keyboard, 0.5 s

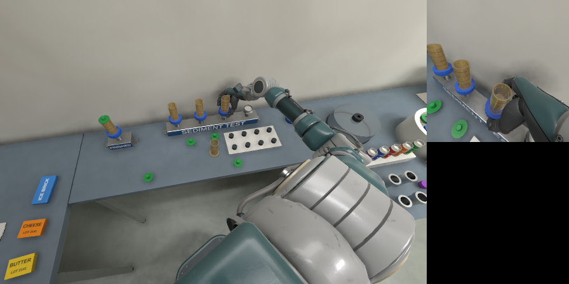R 47 611 558, -39 90 -18, -43 0 90, 60, tips 15 10 124, 23 84 125, 6 84 125, -10 40 66, -21 39 60. Base. Head -38 58. Camera 710, 0 85 53, 100 0 0

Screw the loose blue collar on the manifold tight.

> r1 x9 thumb 0 6 0 index 0 -5 0 middle 0 -5 0
